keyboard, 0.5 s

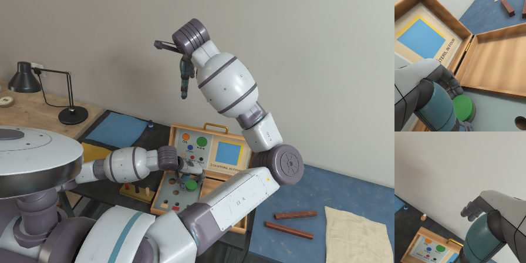R 15 539 861, 0 100 0, 25 0 97, 119, tips 21 -14 152, 30 130 154, 6 130 155. L 56 1048 792, 1 100 0, -85 1 -53, 61, tips 21 -17 153, 30 -98 155, 6 -99 154. Base. Camera 1096, 5 67 74, 100 -8 0

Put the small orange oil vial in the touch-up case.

L> a68 r45 w17 i3 e5 j1 z5 thumb 0 2 0 index 0 -3 0 middle 0 -3 0
